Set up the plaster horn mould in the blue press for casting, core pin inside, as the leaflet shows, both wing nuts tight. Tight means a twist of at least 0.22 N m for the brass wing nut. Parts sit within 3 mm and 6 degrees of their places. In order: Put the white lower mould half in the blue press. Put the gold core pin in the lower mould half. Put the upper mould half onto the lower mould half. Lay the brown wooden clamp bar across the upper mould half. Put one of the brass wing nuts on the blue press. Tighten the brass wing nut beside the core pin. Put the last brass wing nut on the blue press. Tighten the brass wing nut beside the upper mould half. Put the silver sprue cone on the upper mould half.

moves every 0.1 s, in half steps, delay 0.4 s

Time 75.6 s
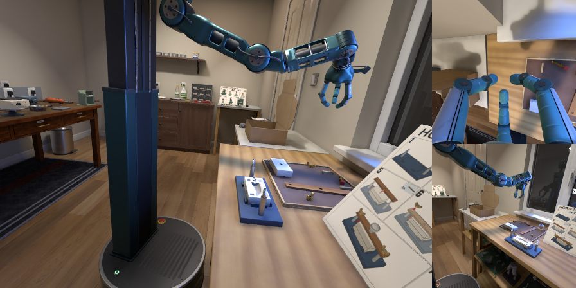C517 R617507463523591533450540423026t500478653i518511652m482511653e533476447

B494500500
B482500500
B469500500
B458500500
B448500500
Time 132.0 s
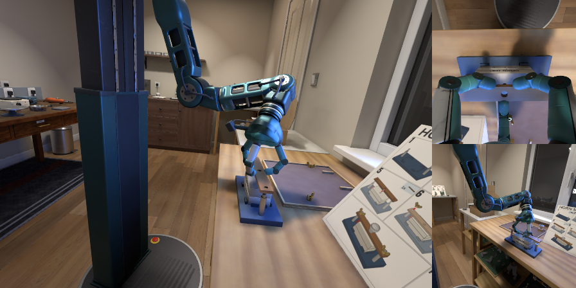C517 R531556384494600500554503584036t500476636i522513635m474515636e482508419

R500514500i496502499
Ri496502499
R502512500i496502500
Ri496502500
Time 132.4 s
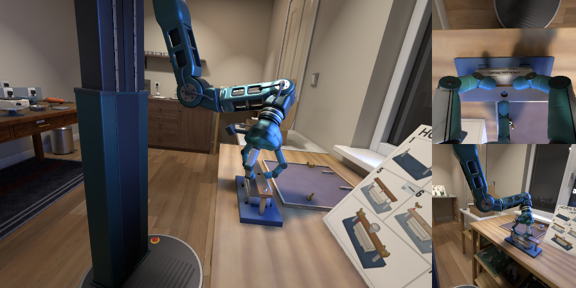C517 R531559384493600500554504584036t500476635i522513635m474515635e483508419

Ri496502500
R500510502500500504500i496502500
R500512502500500508500i496502500
R500512500502500508500i496502500
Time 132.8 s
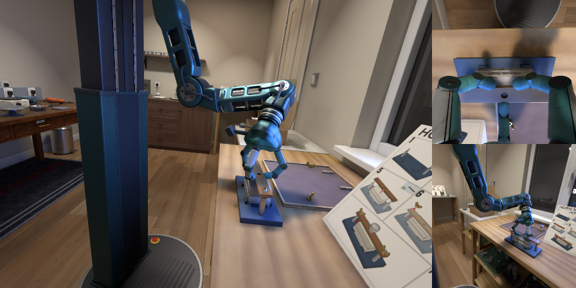C517 R531560384493600500554504584035t500476635i521512634m474515634e483508419

Ri496502499
R498504500i495502498m508495498
Ri495502498m508495499
Ri495502498
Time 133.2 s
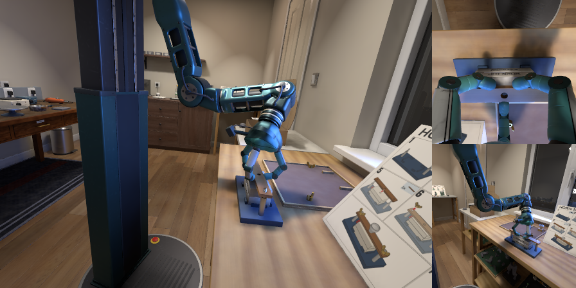C517 R531561384491600500554505584035t500477635i521512635m474515635e483507419

Ri496502498
R500506500500500498500i496502498
R500506500502502494500i496502499
R500506500502502494500i496502499
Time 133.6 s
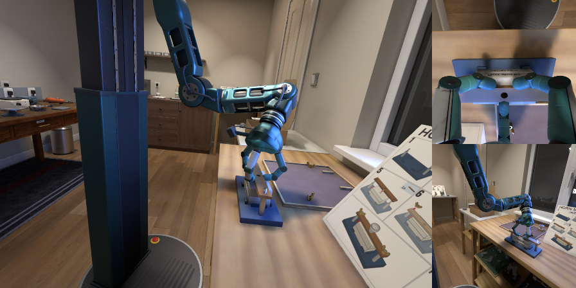C517 R531561384490599500554505584035t500477635i521512635m474515634e484507419

R500506500502502496500i495502499
Ri495502499
Ri495502499
Ri495502499
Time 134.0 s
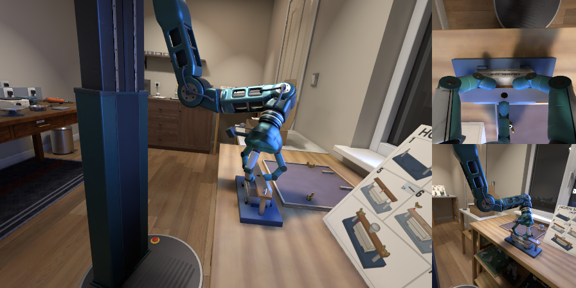C517 R531561384492600500555504584035t500477635i522512635m475515634e483508419

Ri495502499
R500504500500500500500i495502499
R500504500500500498500i495502498
R500504500500500496500i495502498
R500504500498500496500i495502499
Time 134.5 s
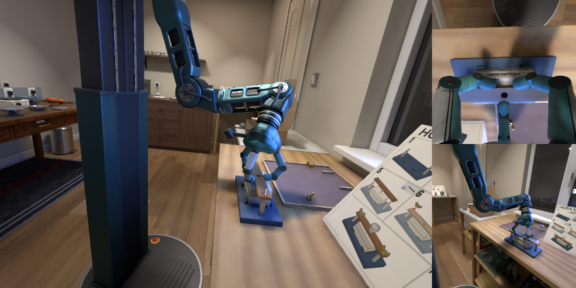C517 R531561384495600501555502583035t500477635i522512635m475515635e482508419

Ri496502499
R502504500500500500500i496502498
Ri495502498
Ri495502498
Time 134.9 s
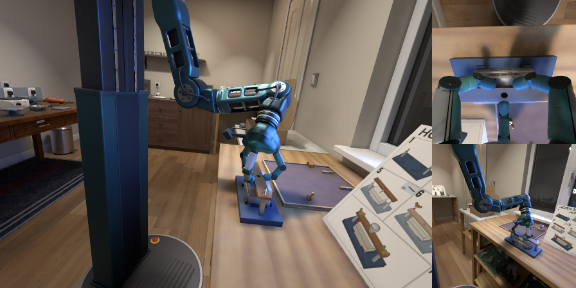C517 R531561384498600501555501583035t500477635i521512635m474515635e480508419

R500504500i495502499
Rt500501500i497501500m505497499
R500502500t500501500i499500500m501500500
R500500500t500499500i501500500m499500500
Rt500498500i502501500
R502494500t500497500i502501500m499501502
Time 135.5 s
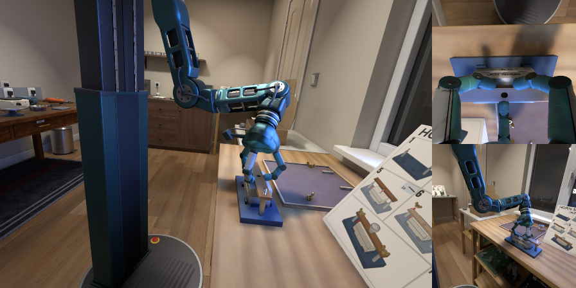C517 R531561384499600500555501584035t500477635i522512635m474515635e480509420

R500486500t500497500i503502500m498501504
R500478500t500493502i505503502m496502507
R500476500t500493502i505503502m497502504
R500482500m499500500
